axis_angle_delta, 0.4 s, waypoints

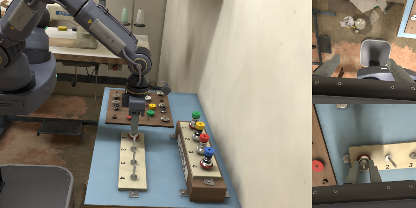R 496 -383 903, 0 0 -100, -2 -100 0, 21. L 355 206 1124, 0 0 -100, 0 -100 0, 110. Base. Camera 430 -1270 1451, 13 88 -46, 99 -9 11

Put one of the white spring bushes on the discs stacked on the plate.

right position: -0.1 0.0 0.0; gripper: 3.7
left position: 0.0 0.0 0.0
